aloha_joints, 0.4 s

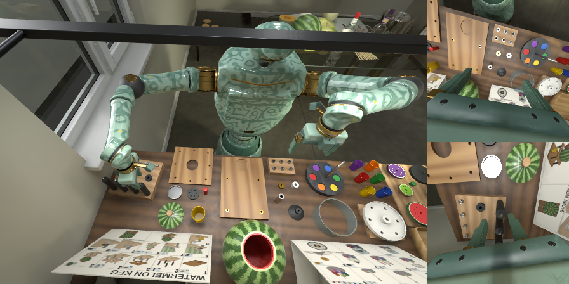R joints 131 64 -123 80 -110 104 -120, 526 -481 169, 0 -1 -100, 99 16 0, 44. L joints 138 34 -99 101 162 -119 107, 453 141 328, 0 0 -100, 0 100 0, 110. Torso joints 249. Base. Camera 810 -176 877, -56 -2 -83, -5 100 1
[2.412, 0.591, -1.720, 1.755, 2.834, -2.081, 1.863, 1.00, 2.284, 1.118, -2.146, 1.399, -1.917, 1.820, -2.093, 0.40, 0.249, 0.000, 0.000, 0.000]

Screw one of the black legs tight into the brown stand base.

[2.412, 0.591, -1.720, 1.754, 2.834, -2.081, 1.863, 1.00, 2.275, 1.113, -2.142, 1.396, -1.914, 1.813, -2.088, 0.40, 0.249, 0.000, 0.000, 0.000]
